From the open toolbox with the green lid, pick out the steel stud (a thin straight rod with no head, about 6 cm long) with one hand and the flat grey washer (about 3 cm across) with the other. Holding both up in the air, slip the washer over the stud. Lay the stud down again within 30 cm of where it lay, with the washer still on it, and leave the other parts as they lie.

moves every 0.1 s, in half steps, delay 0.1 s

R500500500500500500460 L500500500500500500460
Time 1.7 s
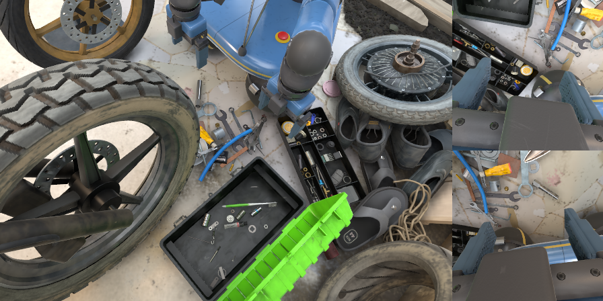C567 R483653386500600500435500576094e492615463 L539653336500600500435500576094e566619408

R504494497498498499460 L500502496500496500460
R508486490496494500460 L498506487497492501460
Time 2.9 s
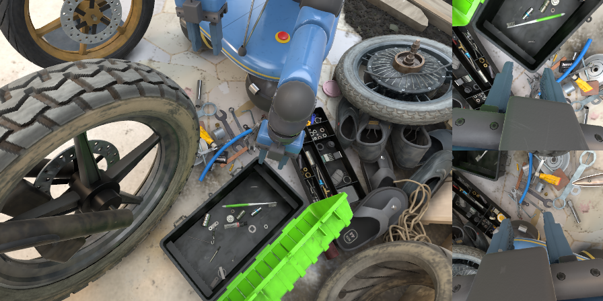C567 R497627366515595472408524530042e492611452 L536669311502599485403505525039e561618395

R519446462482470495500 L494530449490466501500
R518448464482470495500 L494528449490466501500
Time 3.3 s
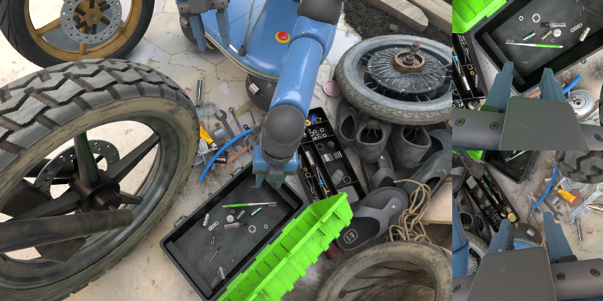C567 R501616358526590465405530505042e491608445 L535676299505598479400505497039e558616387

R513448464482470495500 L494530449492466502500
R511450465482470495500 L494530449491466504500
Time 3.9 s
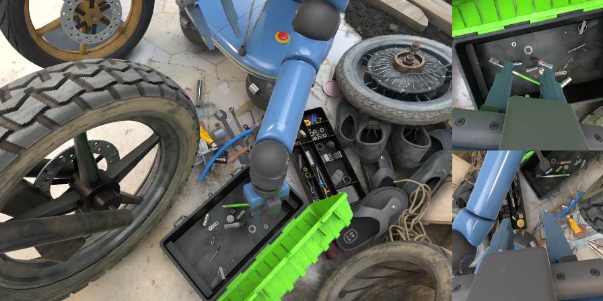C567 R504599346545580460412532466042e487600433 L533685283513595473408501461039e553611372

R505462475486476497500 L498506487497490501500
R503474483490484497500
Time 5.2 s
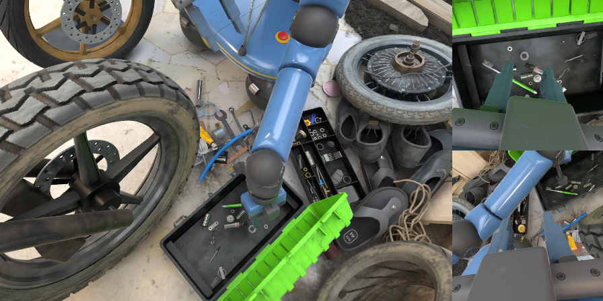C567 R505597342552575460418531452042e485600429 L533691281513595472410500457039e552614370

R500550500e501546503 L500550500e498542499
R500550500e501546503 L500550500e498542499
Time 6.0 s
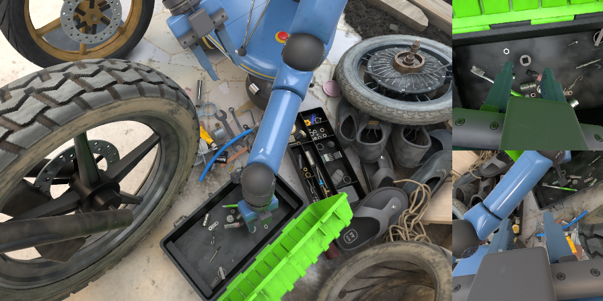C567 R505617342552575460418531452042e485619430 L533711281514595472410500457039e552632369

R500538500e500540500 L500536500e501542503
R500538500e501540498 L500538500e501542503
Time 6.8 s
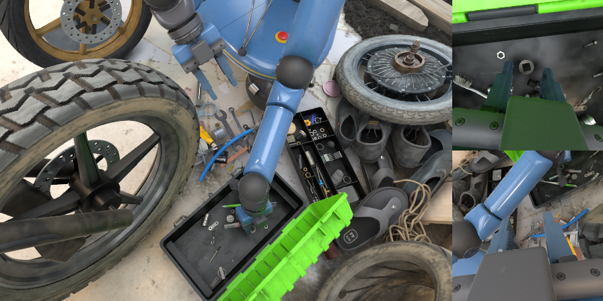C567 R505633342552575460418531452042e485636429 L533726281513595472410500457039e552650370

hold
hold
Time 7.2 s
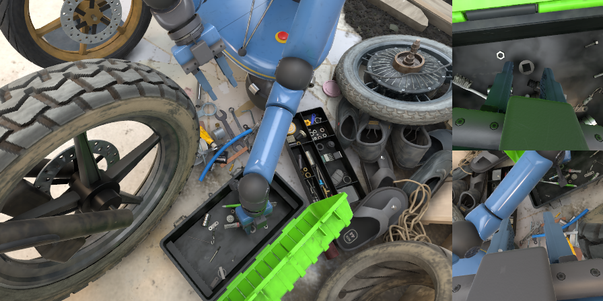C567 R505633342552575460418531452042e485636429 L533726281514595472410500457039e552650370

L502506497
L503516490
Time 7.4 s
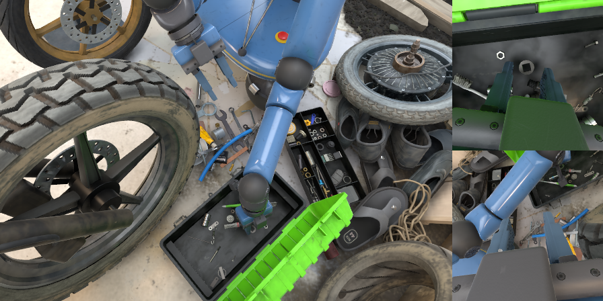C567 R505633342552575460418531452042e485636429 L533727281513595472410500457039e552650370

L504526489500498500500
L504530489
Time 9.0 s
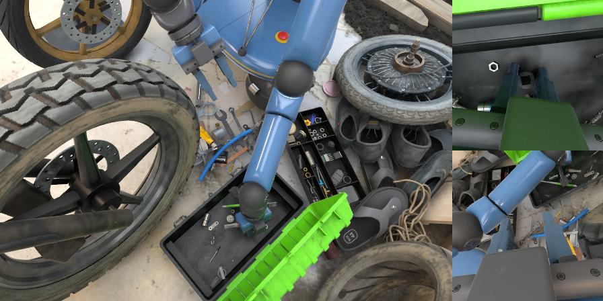C567 R505633342552575460418531452042e485636429 L534735279513595472410500456024e550646364

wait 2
L500492500
L499478502499500502500
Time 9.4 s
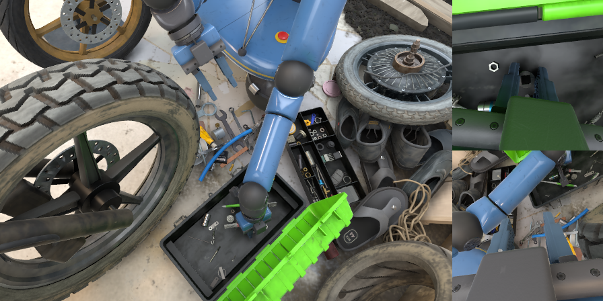C567 R505633342552575460418531452042e485636429 L534735279514595472410500456024e550647364

L498454503499502506500
L498434508499506513500
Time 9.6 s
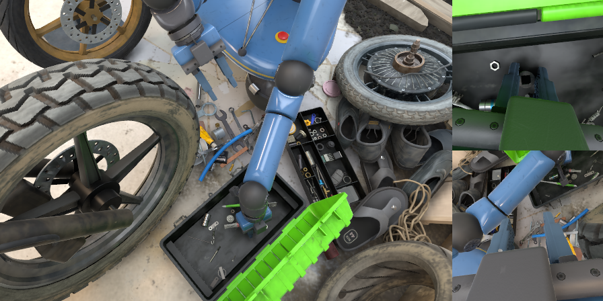C567 R505633342552575460418531452042e485636429 L534733279513595472410499456024e551647365

L495418513499508522500
L492410518501510528500
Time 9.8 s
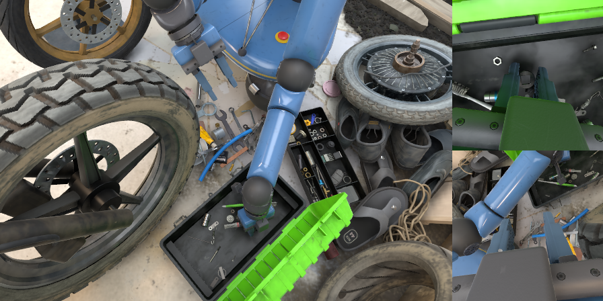C567 R505633342552575460418531452042e485636429 L533724280506596471409493459024e555652373

L491404520500514532500
L491404520499514534500
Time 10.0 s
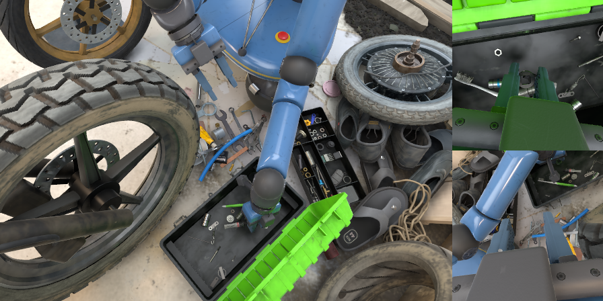C567 R505633342552575460418531452042e485636429 L532713282494596471409483462024e558654377

L491404520500514532500
L490402522502514533500
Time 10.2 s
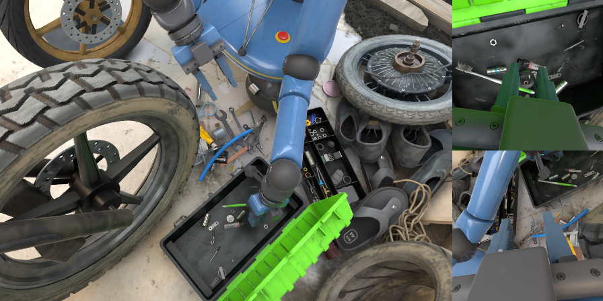C567 R505633342552575460418531452042e485636429 L531703284480594471410471467024e560655380

L490402522501514535500
L491402520501514535500
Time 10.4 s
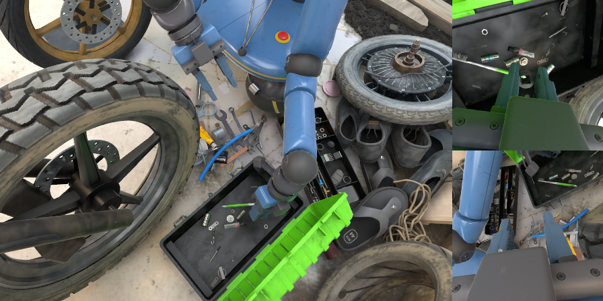C567 R505633342552575460418531452042e485636429 L531695286470592473412463471024e561655380

L492402523501514535500
L492402523499514534500
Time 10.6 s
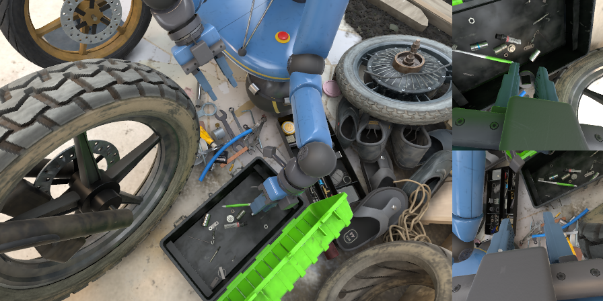C567 R505633342552575460418531452042e485636429 L530684289457587475416452475024e563655380

R501492494497496501500 L492400523499512534500
R502482485494490499500 L492400523502512533500
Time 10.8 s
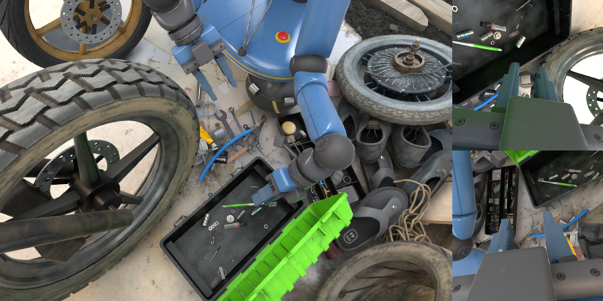C567 R505633342552575460418531451042e485636428 L529671292443579477423439481024e565655379

R503468474489480499500 L494400524501514535500
R506456464483472497500 L494400524499514534500
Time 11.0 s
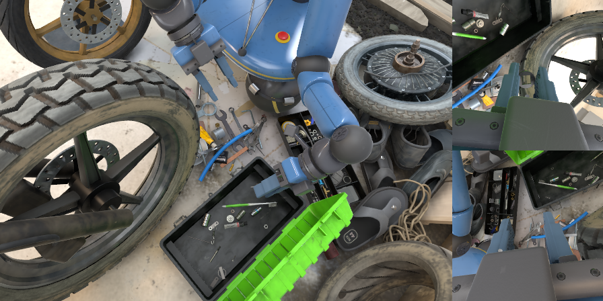C567 R505630340555574461421530446042e484633426 L528660295432571480431430484024e566654377

R509448459481470496500 L494398524499514534500
R508448457482468495500 L495398525501514535500
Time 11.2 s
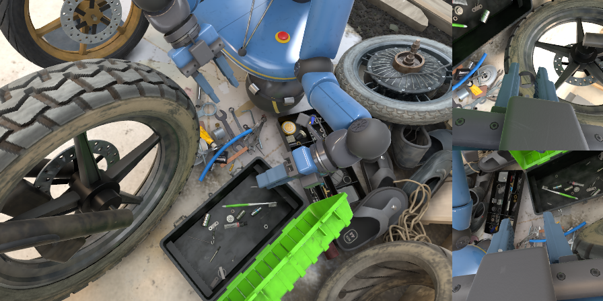C567 R506625336560571462428527436042e482628421 L527648298423562484439421487024e568653375

R508448457482468495500 L497398526501514535500
R507450458481468496500 L495398525499514534500
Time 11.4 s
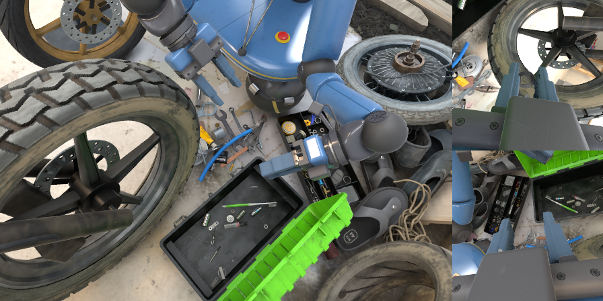C567 R507619331566567466438523425042e481621416 L527637301415551488450414490024e570652372

R507452458480468495500 L495398525499514534500
R508456461480468495500 L497398526501514535500
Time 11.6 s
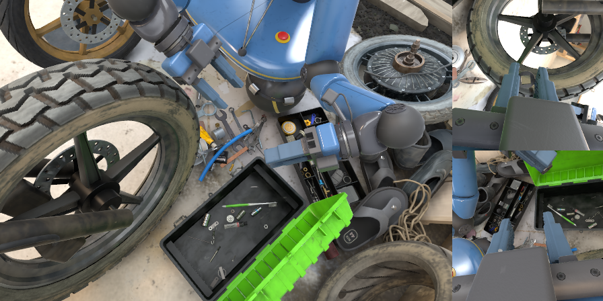C567 R508614326571564470448518417042e480614411 L526626303409540493460409493024e571651370

R513462464484472496500 L497402526502512533500
R523470467488478498500 L499408522500512530500
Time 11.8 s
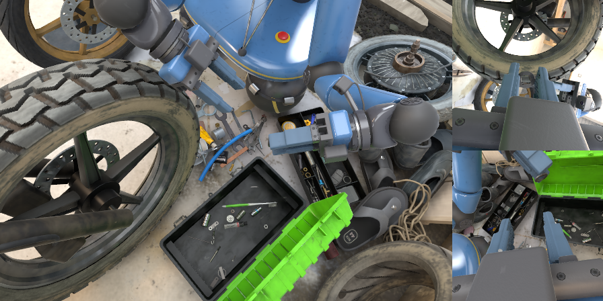C567 R509609322575560474459513410042e479605407 L526615306404528498472404494024e572650367

R537478470492488498500 L500432516499508522500
R545488477496496500500 L500456509500506516500
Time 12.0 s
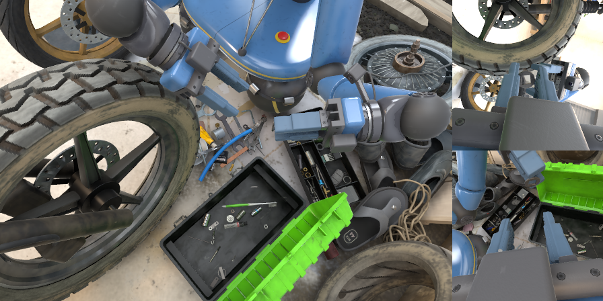C567 R512606318578559478466510407042e480599404 L526606309402519501481402496024e573649366

R538494485 L499480506
R525496491500500500500 L499494502501500503500
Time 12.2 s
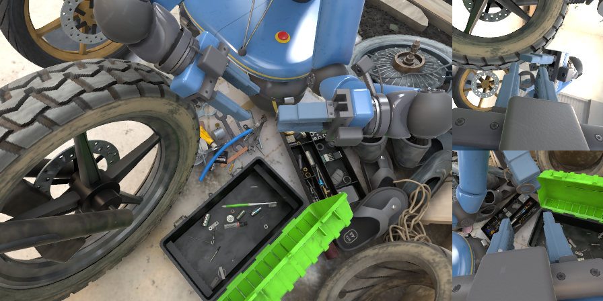C567 R517605316578558478467509406042e483598403 L526602310401514503486401496024e573648365

R514498496
hold
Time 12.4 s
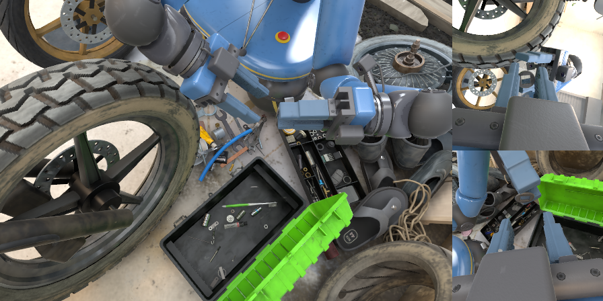C567 R520605315578558478467509406042e484597403 L526602310401513503487401496024e573648365

hold
hold
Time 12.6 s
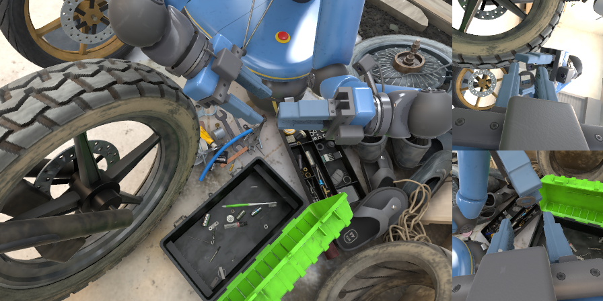C567 R520605315578558478467509406042e484597403 L526602310401513503487401496024e573648365

R505498496
R512498491
R518496489
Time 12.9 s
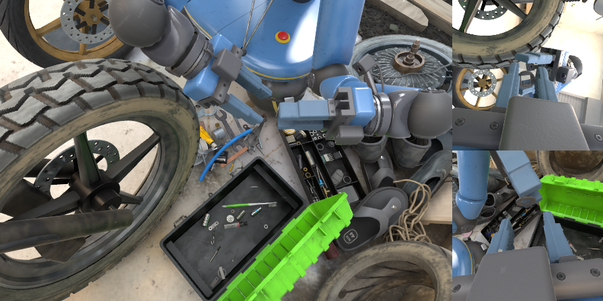C567 R521605314578558478467509406042e484596402 L526602310401513503487401496024e573648365

R520496488498500499500
R517498491
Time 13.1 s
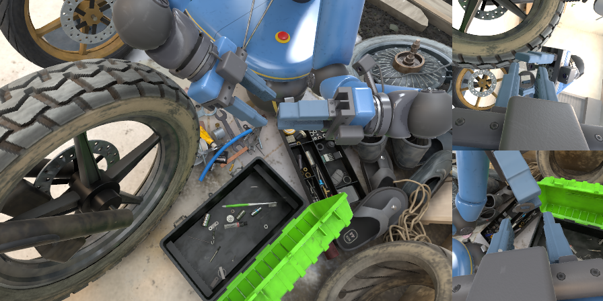C567 R522605313578558478467509406042e485595402 L526602310401513503487401496024e573648365

R512498495
hold
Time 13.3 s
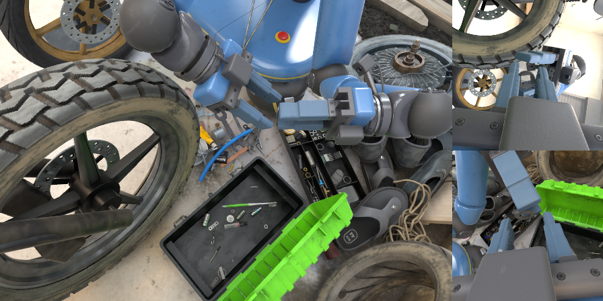C567 R524604312579558478467509406042e486594402 L526602310401513503487401496024e573648365

R503498499
R500498500499500502460
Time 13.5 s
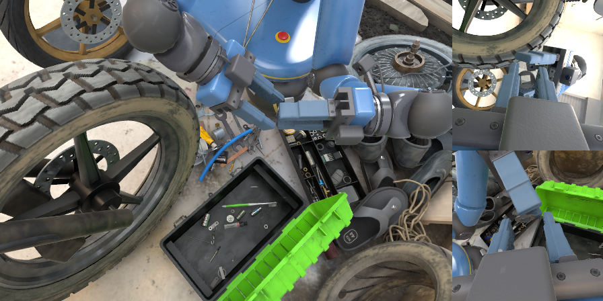C567 R525604312579558478467508406042e486593401 L526602310401513503487401496024e573648365

R500498500499500502460
R500500500500500500460
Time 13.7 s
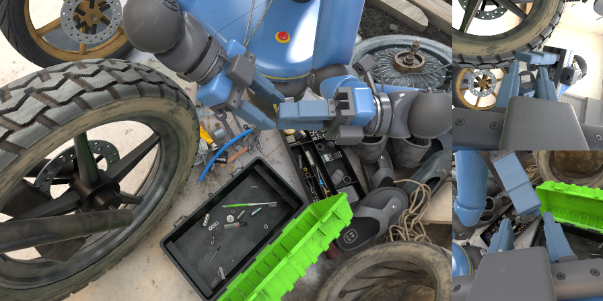C567 R525604312578558477467508406042e486593401 L526602310401513503487401496024e573648365

hold
R500500500500500500467
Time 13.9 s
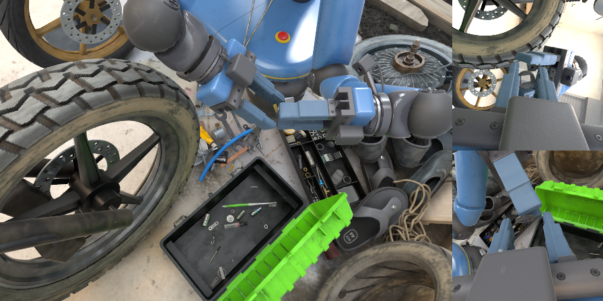C567 R525604312578558478467508406033e486593401 L526602310401513503487401496024e573648365

hold
hold
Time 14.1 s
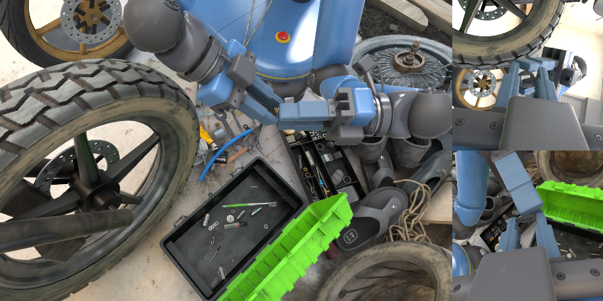C567 R525604312578558478467508406024e486593401 L526602309401513502487401496024e573648365

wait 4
L501498503500502500514
hold
hold
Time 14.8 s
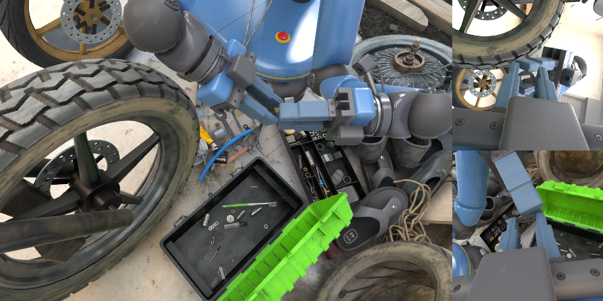C567 R525604312578558478467508406024e486593401 L526602309401513503486401496024e573648365

hold
hold
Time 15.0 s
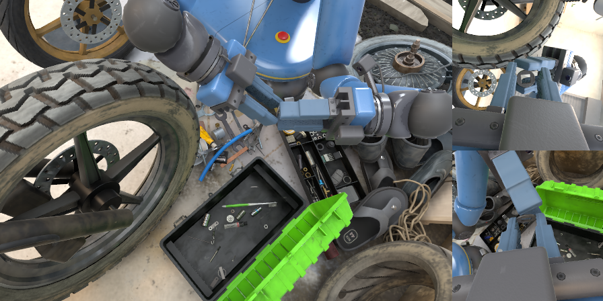C567 R525604312578558478467508406024e486593401 L526602310401513503486401496038e573648365

L500500500
L504500497
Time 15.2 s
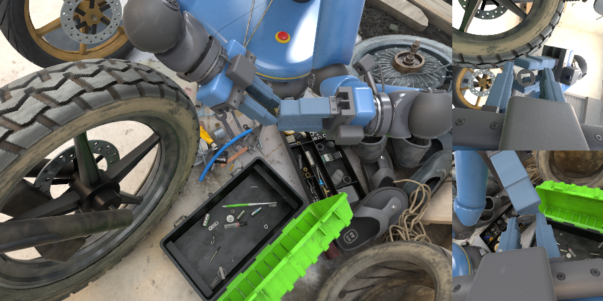C567 R525604312578558478467508406024e486593401 L526602310401513503486401496038e573648365

L515498494
R496498503 L523504488498500499500
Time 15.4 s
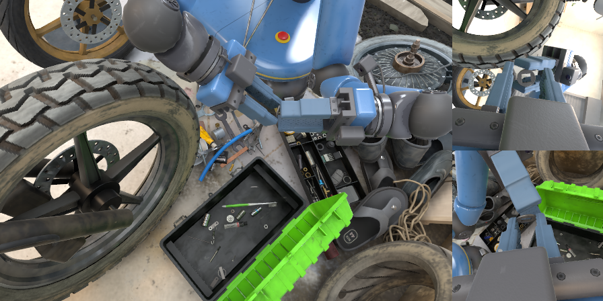C567 R525604312578558478467508406024e486593401 L527602309401513503486401496038e574648365

R491500504 L527516481496500495500
R482502504497500501500 L522540473491500488484
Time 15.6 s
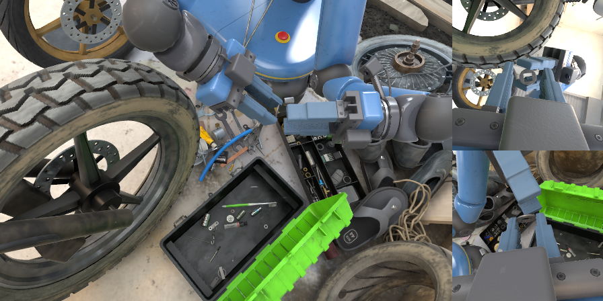C567 R524604312578558477467508406024e486594402 L530603307401515503485401497038e575647364

R476504502494498503500 L505568466485500482500
R476506498487494507500 L490590465482500479500
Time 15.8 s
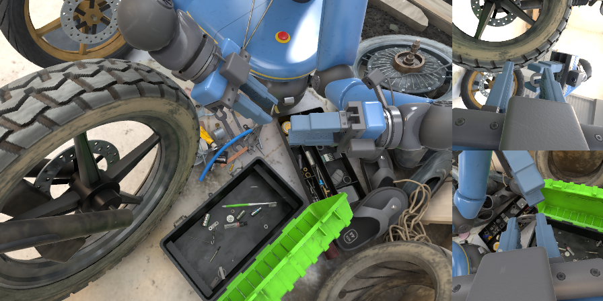C567 R521605313578558476467505406024e485595402 L531611303402521502479402503038e575647363

R480510491480490512500 L483598465481500476500
R483510481475488516500 L482600467478502474500
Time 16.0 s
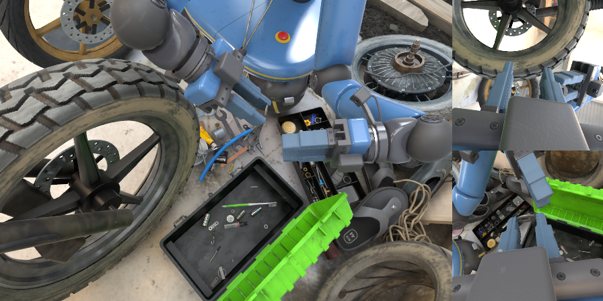C567 R519606312576560475471497404024e484595402 L529622299405530501470405509028e573648364

R486508476470488517500 L479598468476502473500
R488508473469488519500 L476598468476500473500
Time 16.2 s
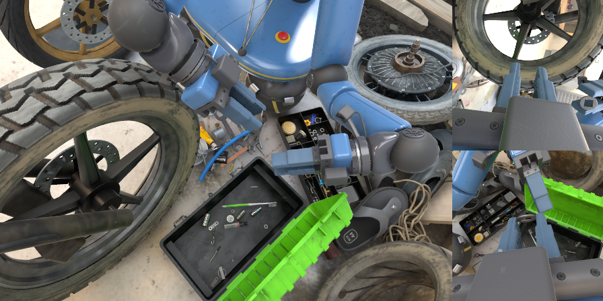C567 R517607309573562472476484404024e484593402 L527633296408539499461410518022e571649365

R489510471470488517500 L474600469476500473500
R487510470470488517500 L473598471476500473500
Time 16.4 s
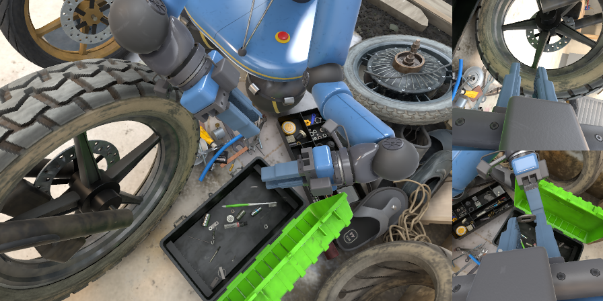C567 R516608306571563468482472406024e484592401 L524644292412548495453416526022e569650367

R485512469470488517500 L473598471477500471500
R485510469468488516500 L473596471477500471500
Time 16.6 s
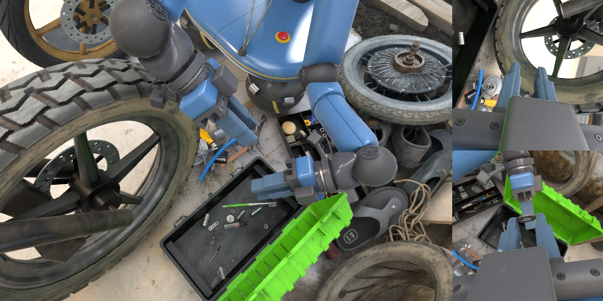C567 R515609302568564464489460409024e484590401 L521655289418556491444424534022e567651369

R483512470468488516500 L470596472476500473500
R480514470470490517500 L470596472476500473500
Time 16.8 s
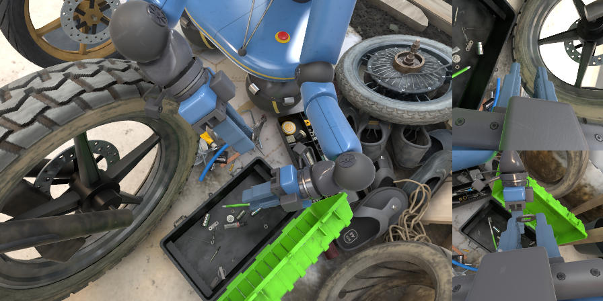C567 R513611299566563459496449414024e484589401 L518666286424564486437434540022e564651371

R477514471470490517500 L472596473476500473500
R475516475470488517500 L473594471476502473500
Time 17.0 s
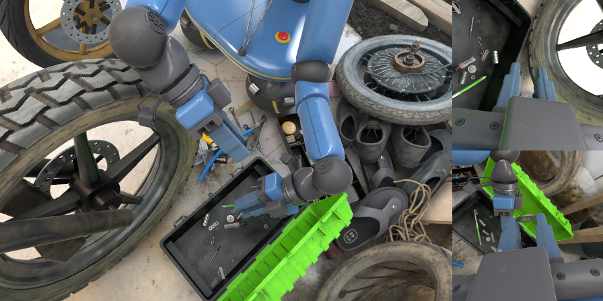C567 R511612297564563456502441419024e484589401 L515674284429568482432442545022e563652371

R471516477470488517500 L474594469476502473500
R476514482474492513500 L475594468476500473500
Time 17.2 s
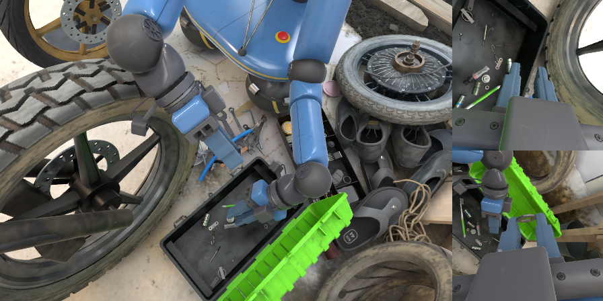C567 R507614293562561450512431429024e482589401 L511688280438575475426456552022e560652373

R482510488483494509500 L477594467478500474500
R490506492491496504500 L480594466477500476500
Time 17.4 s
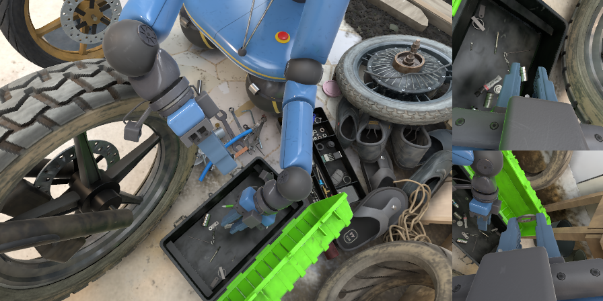C567 R505616292561560448516427434024e482589401 L509698276446578470423468555022e558652372

L482592462477500476500
L484590463479500477500
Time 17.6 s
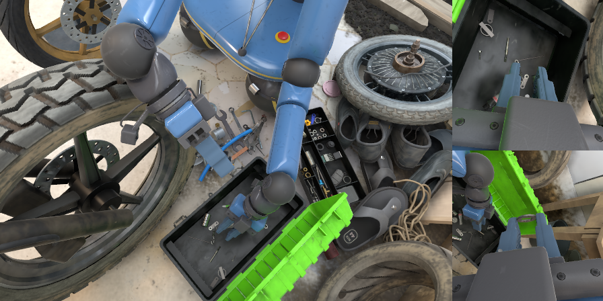C567 R505616291561559447517426435024e481589401 L507706273451580465421477557022e557651372

L486586463480500478500
L491572467485500482500
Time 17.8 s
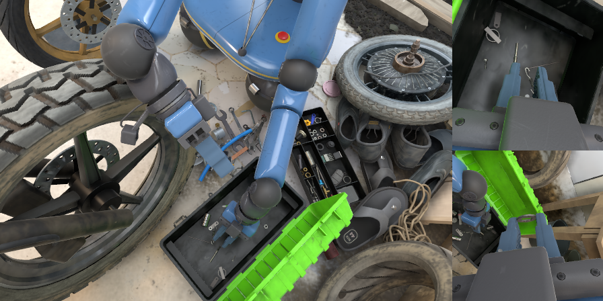C567 R505616291561559447516426435024e481589401 L505719268460581458420492560022e552648366

L495548476488498489500
L496524486494498494500
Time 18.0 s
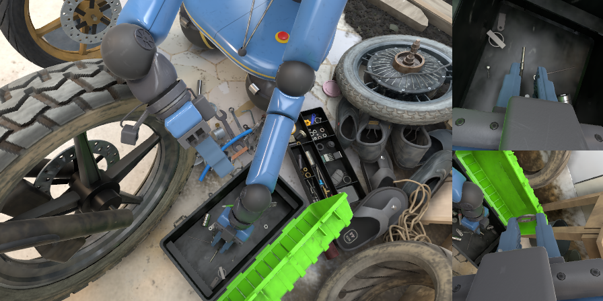C567 R505616291561559447516426435024e481589401 L505725266464581454420499560022e550646362

L498508495
hold
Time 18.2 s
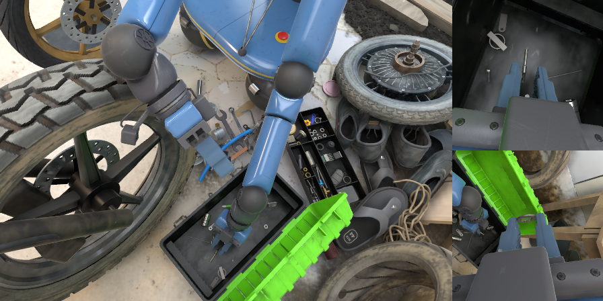C567 R505616291561559447516426435024e481589401 L505726265465581453420500560022e549645361

hold
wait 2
L500510496498496499494
